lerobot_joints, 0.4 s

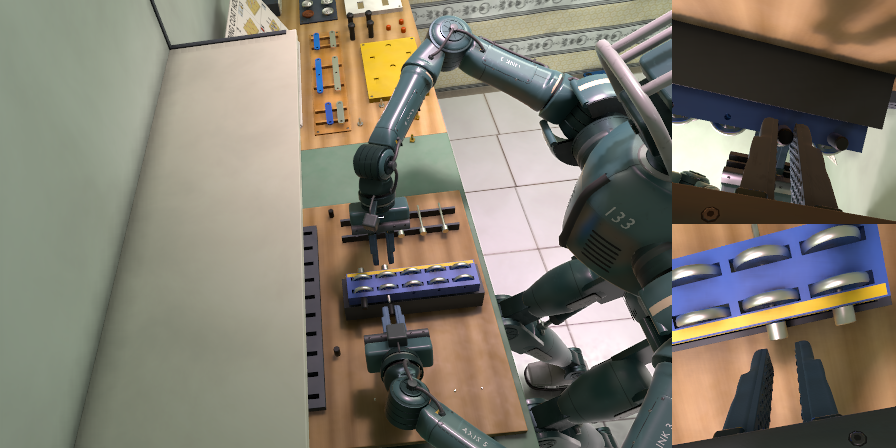R joints 115 31 -117 95 -57 59 143, 480 -65 89, 0 34 -94, 100 -1 0, 19. L joints 72 50 -81 95 -36 48 -76, 480 64 86, -1 -94 -34, 100 -1 0, 11. Torso joints 249. Base. Camera 522 566 969, 4 -64 -77, -99 7 -11
{"right_j1.pos": 114.7, "right_j2.pos": 30.6, "right_j3.pos": -116.5, "right_j4.pos": 95.3, "right_j5.pos": -57.4, "right_j6.pos": 59.1, "right_j7.pos": 142.8, "right_grip.pos": 17, "left_j1.pos": 71.9, "left_j2.pos": 50.2, "left_j3.pos": -80.8, "left_j4.pos": 95.3, "left_j5.pos": -35.9, "left_j6.pos": 47.6, "left_j7.pos": -75.9, "left_grip.pos": 10, "t1.pos": 249.4, "forward.pos": 0.0, "left.pos": 0.0, "turn_left.pos": 0.0}

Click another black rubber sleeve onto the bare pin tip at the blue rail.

{"right_j1.pos": 114.7, "right_j2.pos": 30.6, "right_j3.pos": -116.5, "right_j4.pos": 95.3, "right_j5.pos": -57.4, "right_j6.pos": 59.1, "right_j7.pos": 142.8, "right_grip.pos": 0, "left_j1.pos": 71.9, "left_j2.pos": 50.2, "left_j3.pos": -80.8, "left_j4.pos": 95.3, "left_j5.pos": -35.9, "left_j6.pos": 47.6, "left_j7.pos": -75.8, "left_grip.pos": 7, "t1.pos": 249.4, "forward.pos": 0.0, "left.pos": 0.0, "turn_left.pos": 0.0}
